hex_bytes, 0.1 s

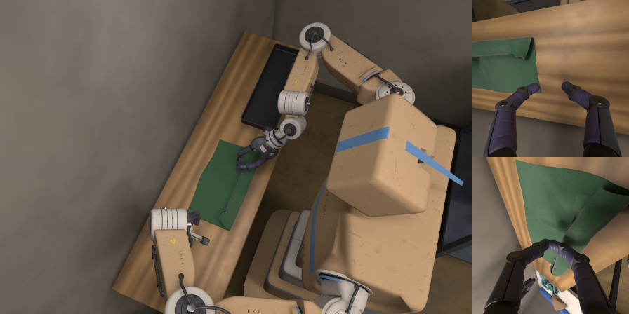R 11 1129 500, -64 74 -21, 76 59 -27, 0, tips 0 -8 147, 0 2 145. L -134 1087 270, 16 97 20, -37 24 -90, 36, tips 0 27 146, 0 -26 146. Base. Camera 1179, -1 90 43, 100 1 0

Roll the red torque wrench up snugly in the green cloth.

7F78147F780A808800FFF8007D282880083C8318028047FF800800800B6D800800800800800800800800800
